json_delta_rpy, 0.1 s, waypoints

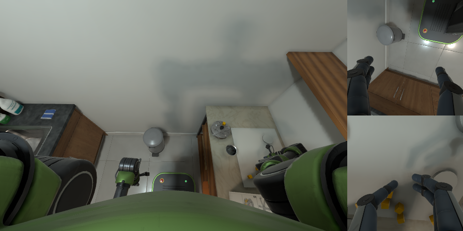R 279 -643 883, 5 -6 -100, 30 -95 7, 29, tips 0 -24 146, 12 23 147, -12 23 147. L 172 230 953, 28 9 -96, -96 -6 -28, 126, tips 0 75 145, 12 -74 147, -12 -74 147. Base. Camera 98 -1 1821, 50 1 -87, 3 -100 0

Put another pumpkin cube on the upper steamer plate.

{"right": {"position": {"x": -76.3, "y": -28.8, "z": 4.0}, "rotation": {"roll": 0.4, "pitch": 2.5, "yaw": 5.7}, "thumb": {"thumb_x": 0.0, "thumb_y": 0.7, "thumb_z": 0.0}, "index": {"index_x": 0.0, "index_y": 0.5, "index_z": 0.0}, "middle": {"middle_x": 0.0, "middle_y": -0.3, "middle_z": 0.0}}, "left": {"position": {"x": 0.5, "y": 0.9, "z": -0.3}, "rotation": {"roll": 0.1, "pitch": 0.1, "yaw": 0.2}, "index": {"index_x": 0.0, "index_y": -0.1, "index_z": 0.0}, "middle": {"middle_x": 0.0, "middle_y": -0.1, "middle_z": 0.0}}, "base": {"forward": 0.1, "left": 0.0, "turn_left": 0.0}}
